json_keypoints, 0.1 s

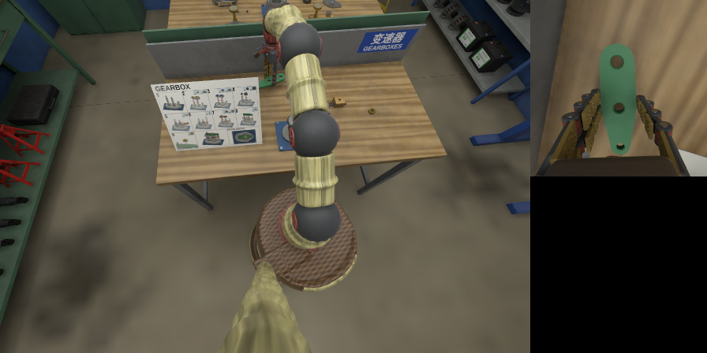R 770 -274 63, 1 0 -100, -100 2 -1, 53. Camera 31 161 841, 31 -17 -93, -47 -88 0
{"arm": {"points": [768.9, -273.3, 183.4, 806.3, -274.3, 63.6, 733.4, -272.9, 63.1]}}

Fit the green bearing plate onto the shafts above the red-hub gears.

{"arm": {"points": [750.3, -272.9, 205.0, 782.3, -269.4, 85.1, 719.4, -278.5, 84.9]}}
